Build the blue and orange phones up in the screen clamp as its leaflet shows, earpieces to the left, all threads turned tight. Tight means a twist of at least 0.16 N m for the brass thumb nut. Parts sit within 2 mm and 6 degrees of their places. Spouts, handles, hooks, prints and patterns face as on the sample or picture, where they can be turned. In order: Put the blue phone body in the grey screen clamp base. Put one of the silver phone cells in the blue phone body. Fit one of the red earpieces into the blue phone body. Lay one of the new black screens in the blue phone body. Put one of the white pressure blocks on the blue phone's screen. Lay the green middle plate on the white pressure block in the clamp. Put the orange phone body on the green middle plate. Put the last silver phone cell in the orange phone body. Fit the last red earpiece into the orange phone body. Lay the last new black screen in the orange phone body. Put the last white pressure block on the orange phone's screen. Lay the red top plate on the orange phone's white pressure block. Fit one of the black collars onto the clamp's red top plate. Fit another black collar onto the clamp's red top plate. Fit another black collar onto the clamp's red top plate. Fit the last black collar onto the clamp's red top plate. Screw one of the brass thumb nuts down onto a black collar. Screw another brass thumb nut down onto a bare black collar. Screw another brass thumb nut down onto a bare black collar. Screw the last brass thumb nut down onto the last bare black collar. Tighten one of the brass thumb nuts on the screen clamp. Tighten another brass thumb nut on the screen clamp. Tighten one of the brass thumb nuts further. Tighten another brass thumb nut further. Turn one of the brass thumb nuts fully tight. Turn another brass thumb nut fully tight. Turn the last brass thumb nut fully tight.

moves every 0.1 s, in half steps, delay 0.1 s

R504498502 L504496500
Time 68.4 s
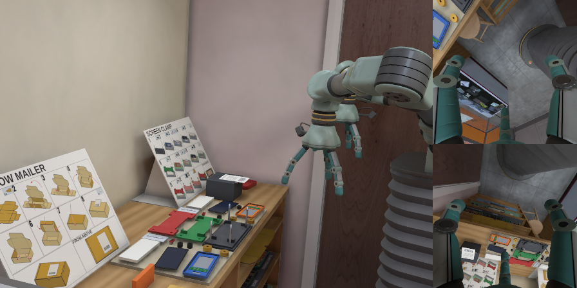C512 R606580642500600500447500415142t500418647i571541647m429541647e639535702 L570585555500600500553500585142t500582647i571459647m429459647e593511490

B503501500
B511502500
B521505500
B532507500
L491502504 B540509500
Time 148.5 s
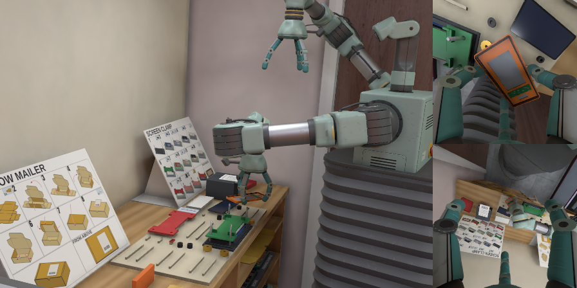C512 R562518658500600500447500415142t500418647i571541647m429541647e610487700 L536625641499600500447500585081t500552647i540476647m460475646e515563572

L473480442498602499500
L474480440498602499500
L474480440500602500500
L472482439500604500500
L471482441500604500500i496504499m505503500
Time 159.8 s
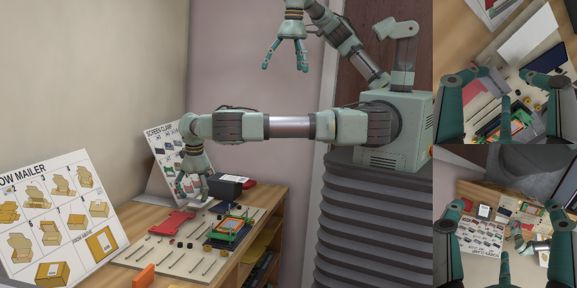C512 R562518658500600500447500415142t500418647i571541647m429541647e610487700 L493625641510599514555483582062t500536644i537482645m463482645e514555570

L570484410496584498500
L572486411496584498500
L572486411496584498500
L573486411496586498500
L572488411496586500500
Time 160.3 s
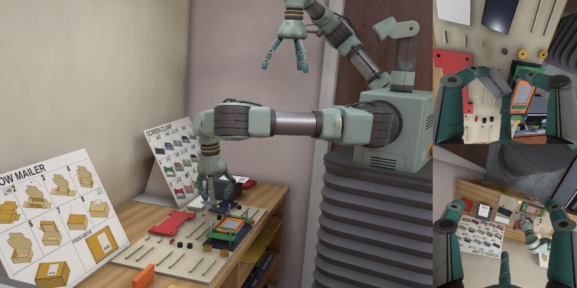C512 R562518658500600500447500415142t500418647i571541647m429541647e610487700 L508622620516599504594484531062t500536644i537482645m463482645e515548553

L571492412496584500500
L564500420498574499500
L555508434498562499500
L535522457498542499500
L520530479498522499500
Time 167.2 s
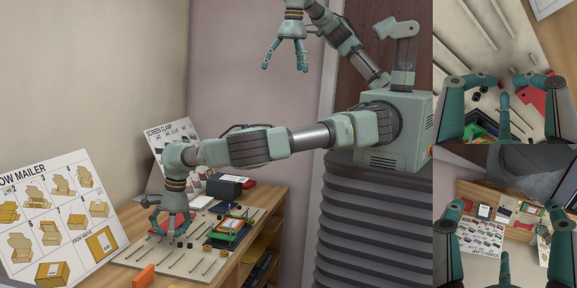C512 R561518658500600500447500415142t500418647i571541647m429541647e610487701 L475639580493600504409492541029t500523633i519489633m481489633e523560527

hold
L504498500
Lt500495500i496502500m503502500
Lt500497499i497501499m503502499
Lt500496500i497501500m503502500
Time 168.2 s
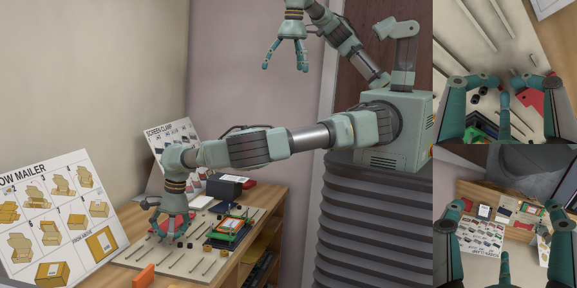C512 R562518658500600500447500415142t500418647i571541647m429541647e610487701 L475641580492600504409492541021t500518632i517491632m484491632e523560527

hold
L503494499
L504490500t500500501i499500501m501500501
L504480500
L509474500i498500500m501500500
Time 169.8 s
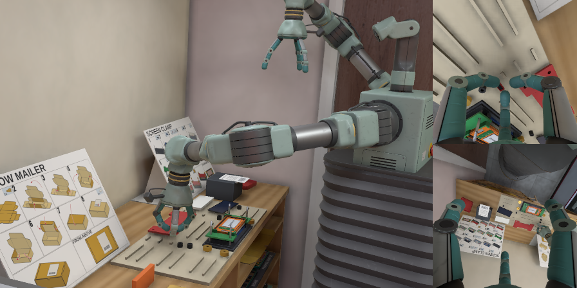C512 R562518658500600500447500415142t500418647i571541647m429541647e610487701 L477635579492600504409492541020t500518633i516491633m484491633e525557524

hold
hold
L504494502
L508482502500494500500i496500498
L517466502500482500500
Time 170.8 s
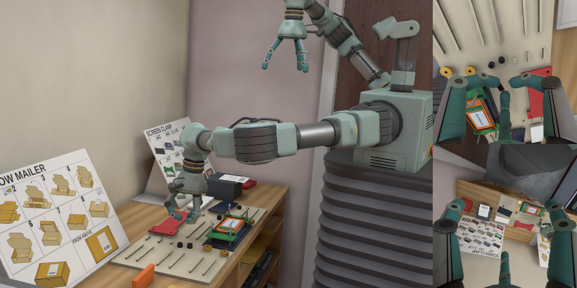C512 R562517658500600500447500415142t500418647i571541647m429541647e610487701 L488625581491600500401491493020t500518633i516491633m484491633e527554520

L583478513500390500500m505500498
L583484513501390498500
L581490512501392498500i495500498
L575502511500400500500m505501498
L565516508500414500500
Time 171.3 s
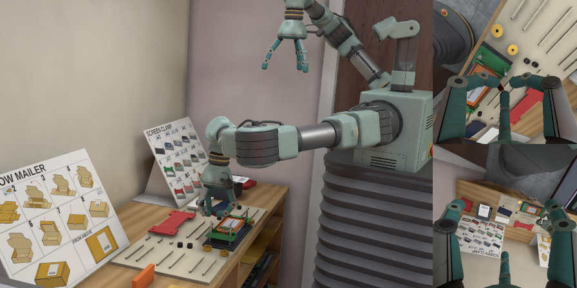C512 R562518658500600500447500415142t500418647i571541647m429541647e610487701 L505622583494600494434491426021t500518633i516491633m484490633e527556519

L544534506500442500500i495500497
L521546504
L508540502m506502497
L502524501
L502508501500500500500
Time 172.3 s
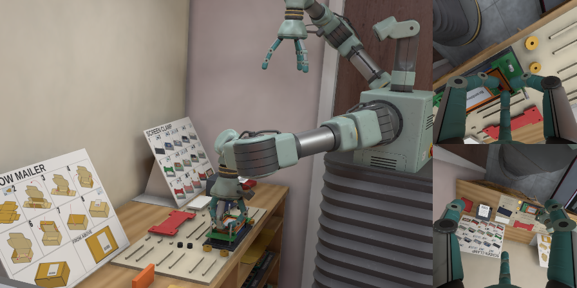C512 R562518658500600500447500415142t500418647i571541647m429541647e610487700 L513631584497600491469491405020t500518633i516490633m484492633e527562520

hold
Li493502497m506500497
Lm507499497
L504498502500502500500i493502496
L502500501500508500500
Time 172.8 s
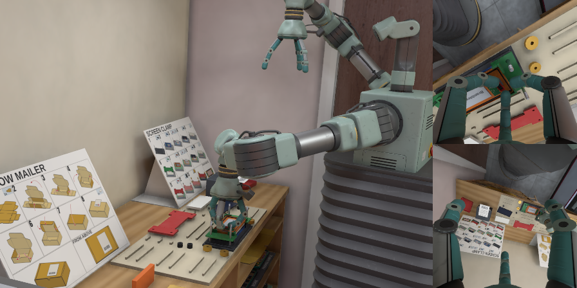C512 R562518658500600500447500415142t500418647i571541647m429541647e610487700 L513631584497600492469491405020t500518633i516490634m484492632e527562520

L502502501500514500500
L502506501m507499498
L503508499i492502495
L504510500
L504508500i492502495m507499497
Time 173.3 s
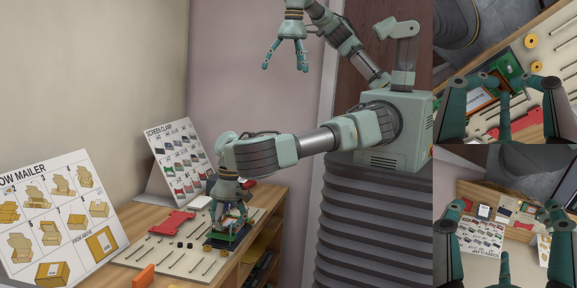C512 R562518658500600500447500415142t500418647i571541647m429541647e610487700 L513632584497600492463491407020t500518633i516491633m484491633e527563521

L504504502m507500496
L502500501
hold
Lt500505500i496498497m503498496
Li497497497
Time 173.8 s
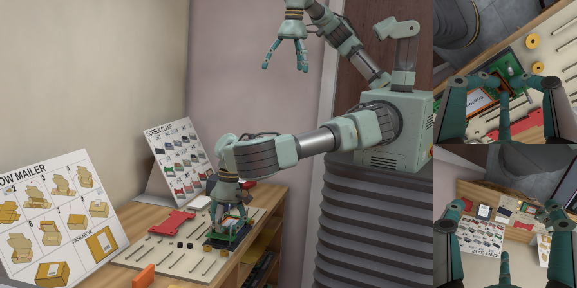C512 R562518658500600500447500415142t500418647i571541647m429541647e610487700 L513634584497600492463491407020t500518633i516492632m484490633e528564521

Lm502498496
Li498497499
Lt500502500i501497500m500500498
L504494502t500502500i502497500m500500499
L504492502t500505500i505496501m496498500
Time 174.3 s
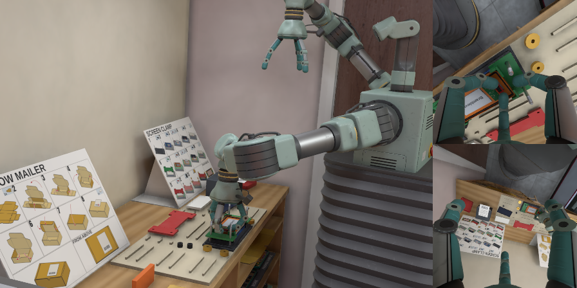C512 R562518658500600500447500415142t500418647i571541647m429541647e610487700 L513634584497600492463491407027t500523633i516488631m483487630e528564521

L502490501t500509500i510496501m490496501
L503490499t500507500i509497502m490497502
Li507499501m493498502
hold
hold
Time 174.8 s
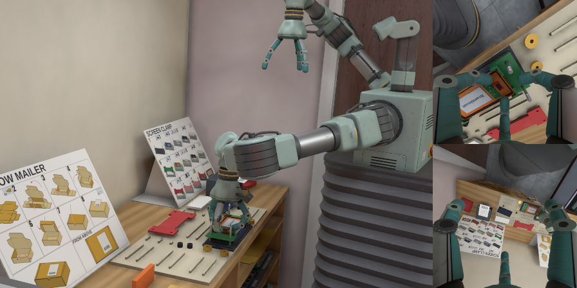C512 R562518658500600500447500415142t500418647i571541647m429541647e610487700 L513633584497600492463491407047t500532633i527484632m473484632e528563520

L503496504t500495500i496502500m504503500
L504496504t500491500
L504498504t500497500i496502500
L504500502t500495500i496502501m504502501
L502502501i496502501m504502501
L502504501t500500499i500501500m501500500
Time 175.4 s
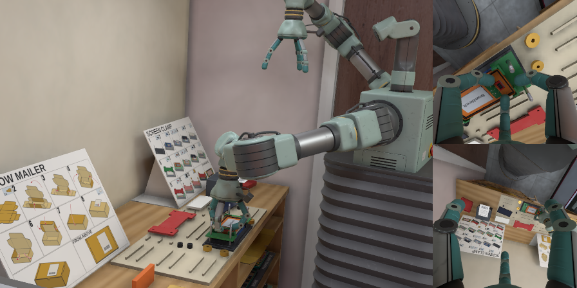C512 R562518658500600500447500415142t500418647i571541647m429541647e610487700 L513633585497600492463491407037t500526633i523486632m477487632e527563521

Lt500496497i494504496m507504496
Lt500499500i498501500m502501500
Lt500498499i494503498m505503498
Lt500494498i490506495m510506495
Lt500501501i501499501m498499501
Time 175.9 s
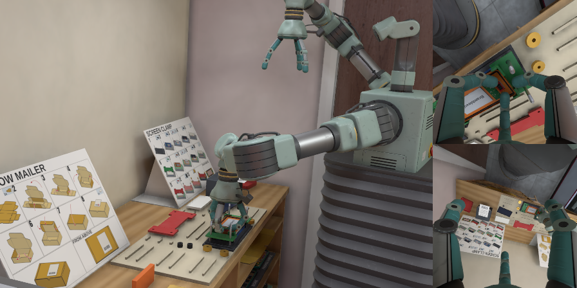C512 R562518658500600500447500415142t500418647i571541647m429541647e610487700 L513634585497600492463491407027t500522631i519489632m482489632e527564521

Lt500499502i500500503m500500503
Lt500502502i502499503m498499503
Lt500499500i499501500m502501500
Li499501500m501500500
Lt500498499i498501499m502501499
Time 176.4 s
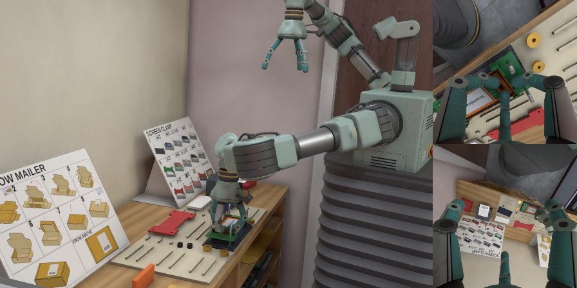C512 R562518658500600500447500415142t500418647i571541647m429541647e610487700 L513633585497600492463491407021t500520632i515491632m485491632e527564521

L504496497500496500500t500498501i501500501m499500501
L502496496500492500500
Li501499501
Lt500504500i504497500m496497500
Lm496497500
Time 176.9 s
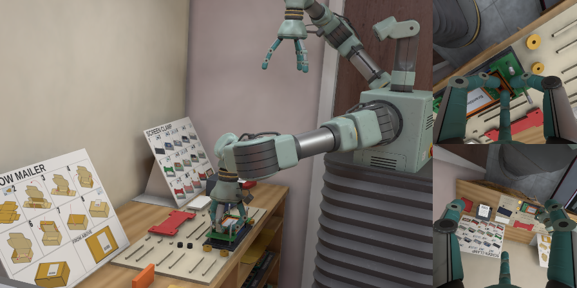C512 R562518658500600500447500415142t500418647i571541647m429541647e610487700 L513633584497600492466491406019t500518633i515491633m485492633e527564521

L504494500m497498500
Lt500504500i504498500m496498500
L503492499
L502492501t500510501i508495500m491495500
L502492501t500508500i507496500m493496500
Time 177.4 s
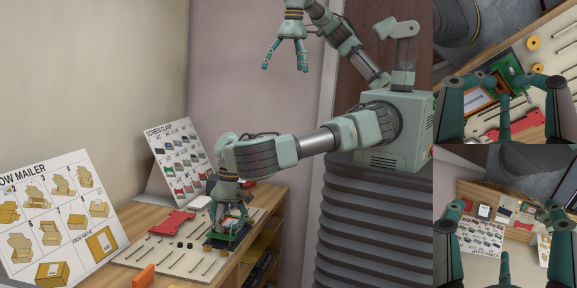C512 R562518658500600500447500415142t500418647i571541647m429541647e610487700 L513633584497600492467491406031t500524633i521488632m480488633e528563520

hold
hold
hold
L502480505
L504462515502502501500t500501502i504498505m496498505
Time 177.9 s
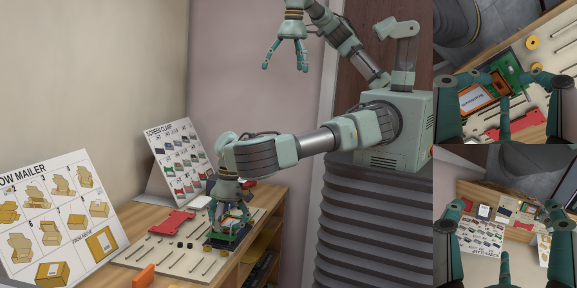C512 R562518658500600500447500415142t500418647i571541647m429541647e610487700 L513632584497600492467491406047t500532633i527484633m473484633e528563520

L503446548t500505508i507496510m492496510e475482541
L504446582503504499500t500507509e462486572
L501456614504506497500e453492599
L500472630505508498500t500504503
L500488634505508498500t500501500
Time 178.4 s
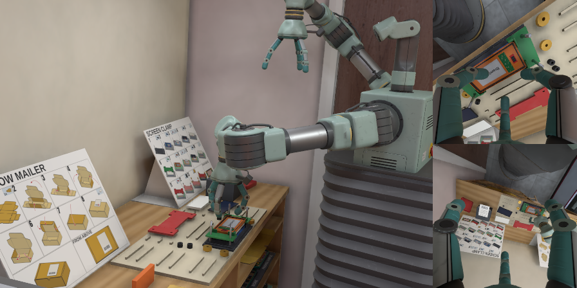C512 R562517658500600500447500415142t500418647i571541647m429541647e610487700 L513622600498600494464494407063t500539642i535480642m465480642e522560531

L500494634505508498500t500500499
L501496632505508498500t500500499
L500496634507508499500t500501500
L502500635505508498500
L501506632504508500500
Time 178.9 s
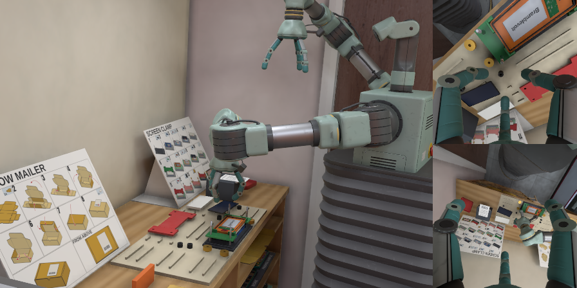C512 R562518658500600500447500415142t500418647i571541647m429541647e610487700 L512622631499600498458498409064t500540642i534480642m465480643e515562559

L501516619503508499500
L501528597502506501500
L502544559502504501500
L503552526
L502542505
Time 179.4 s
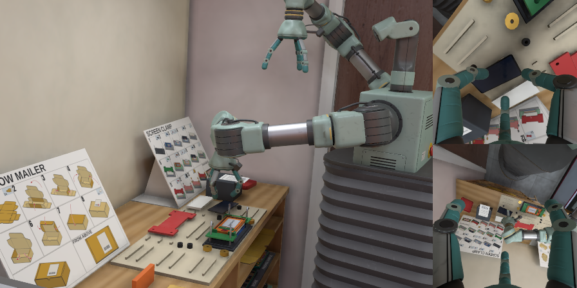C512 R562518658500600500447500415142t500418647i571541647m429541647e610487700 L512628653500600499453499412064t500540642i534480642m465480643e517566583

L503524499
L503508499
L503502499
hold
hold
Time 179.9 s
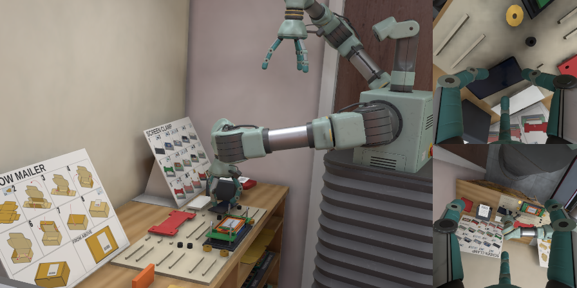C512 R562517658500600500447500415142t500418647i571541647m429541647e610487700 L512633654500600500453500412064t500540642i534480642m465480643e518570583

hold
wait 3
L503506499
L503516499
L503522499
L502522501
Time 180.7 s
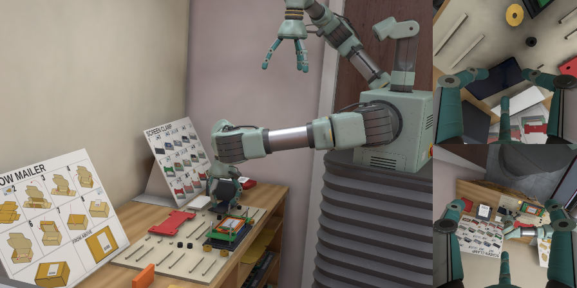C512 R562518658500600500447500415142t500418647i571541647m429541647e610487700 L512635653500600500453500412064t500540642i534480642m465480643e518571583

L502516501
L503510499
L503502499
L503500499
hold
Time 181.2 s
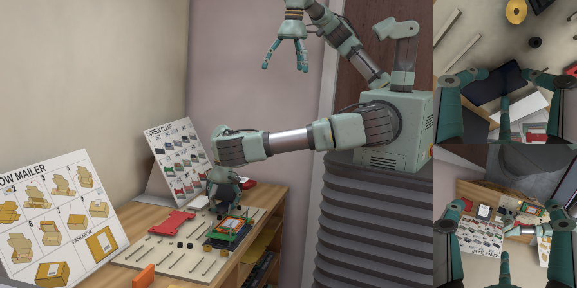C512 R562518658500600500447500415142t500418647i571541647m429541647e610487700 L512639654500600500453500412064t500540642i534480642m465480643e518573584

Lt500496497i498501498m503501498
Lt500496499i496502499m505502499
hold
Lt500498500
Li497501499m503501499
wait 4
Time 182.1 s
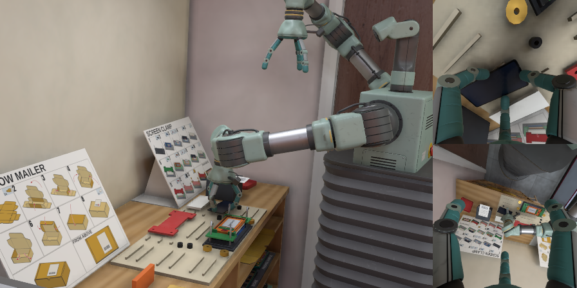C512 R562518658500600500447500415142t500418647i571541647m429541647e610487700 L512639654500600500453500412059t500536641i534481642m466481642e518573584

hold
L503494499
L503490499
L503482499
L503474499
L503470499
L504472500
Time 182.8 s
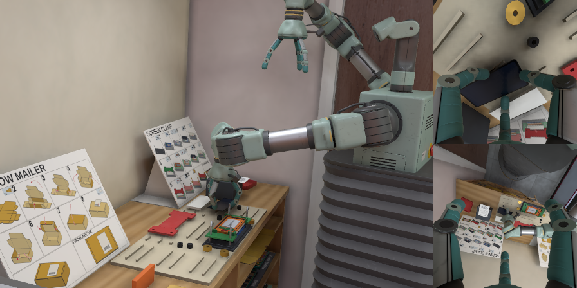C512 R562518658500600500447500415142t500418647i571541647m429541647e610487700 L512636654500600500453500412059t500536641i534481642m466481642e518572583

L504480502
L502486501
hold
hold
hold
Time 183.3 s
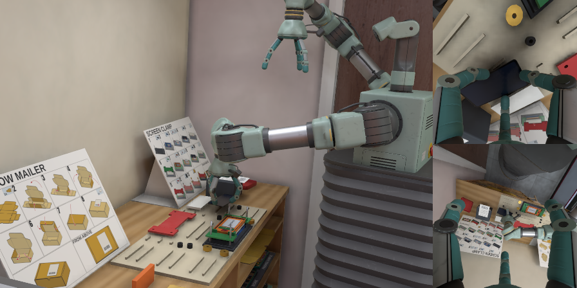C512 R562518658500600500447500415142t500418647i571541647m429541647e610487700 L512633654500600500453500412059t500536641i534481642m466481642e517569583

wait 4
L504482496
L504466488
L504448464500498500500
L507442436500494500500
L508444412500492500500
L511456398500492500500
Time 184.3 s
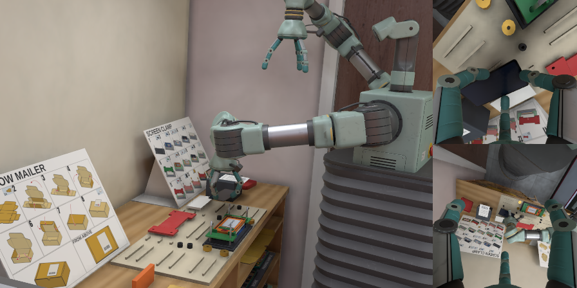C512 R562518658500600500447500415142t500418647i571541647m429541647e610487700 L512627650500600500454500411059t500536641i534481642m466481642e516565577

L509468393500494500500
L510476391498494499500
L510480391498492499500
L510480391498492499500
L512482392500492500500
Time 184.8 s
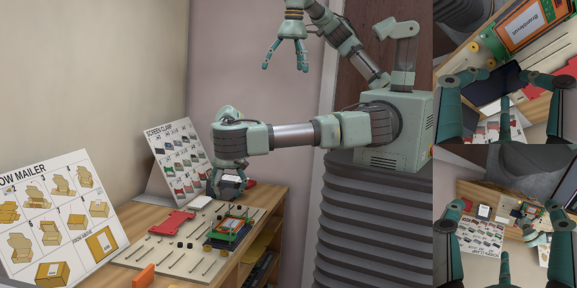C512 R562517658500600500447500415142t500418647i571541647m429541647e610487700 L513619626499600500459500409059t500536641i534481642m466481642e515561554

L512484392500492500500
L511492394
L509502402498494499500
L507524423498494499500
L506544447
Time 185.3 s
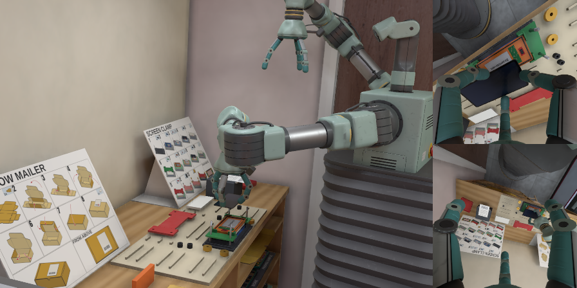C512 R562517658500600500447500415142t500418647i571541647m429541647e610487700 L515616599499600500465500406059t500536641i534481642m466481642e522559529

L504556473
L503554490
L503538499
L504520502
hold
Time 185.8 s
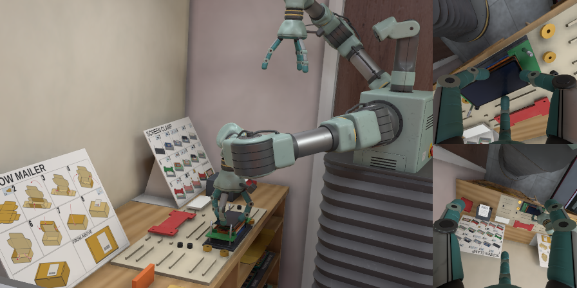C512 R561518658500600500447500415142t500418647i571541647m429541647e610487700 L516628592500600499467499406059t500536641i534481642m466481642e526563523

hold
hold
hold
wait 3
L502500501
L502502501
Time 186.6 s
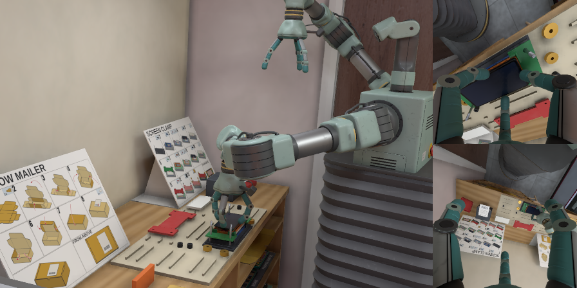C512 R562518658500600500447500415142t500418647i571541647m429541647e610487700 L516629592500600499467499406059t500536641i534481642m466481642e526564523

L502504501
L502502501
L503502499
L503502499
L504502500
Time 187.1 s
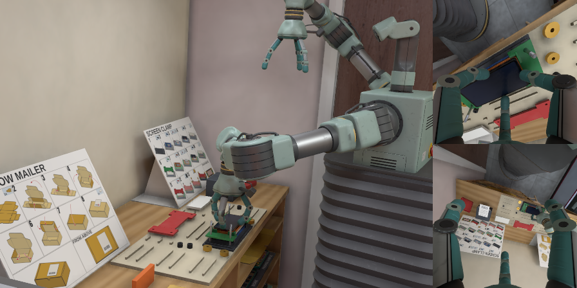C512 R562518658500600500447500415142t500418647i571541647m429541647e610487700 L516630592500600500467499406059t500536641i534481642m466481642e526564523

hold
L504500502
Li498501500m502501500
L503496499t500499500i499500500m501500500
L501494498t500501501i501500501m499500501
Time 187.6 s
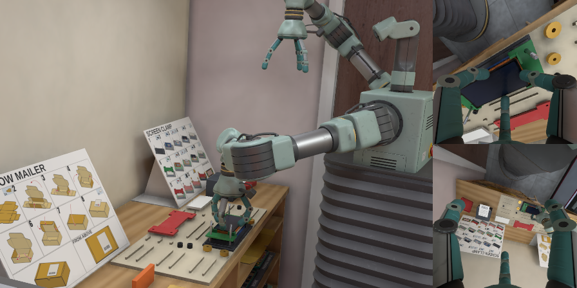C512 R562518658500600500447500415142t500418647i571541647m429541647e610487700 L516631592500600500467499406059t500536641i534481642m466481642e526565523

L502490496t500503503i502499503m498499503
L501488498t500503503i502499503m498499503
L503490499t500503503i502499502m498499502
Lt500503502i501499501m499499501
hold
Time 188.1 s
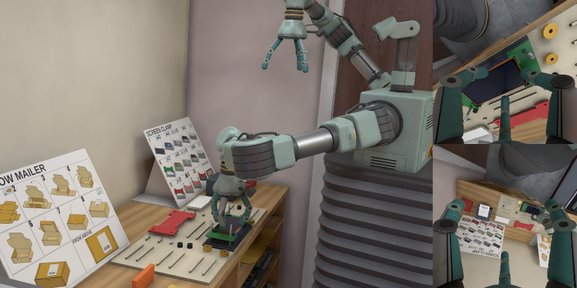C512 R562518658500600500447500415142t500418647i571541647m429541647e610487700 L516629592500600500467499406065t500539643i536480644m464480645e526564523

hold
Lt500503501i502498501m498498501
Lt500512503i510494503m490494503
Lt500524504i522487504m478487504
Lt500533501i529483501m472484501
Lt500529498i524486498m476486498
hold
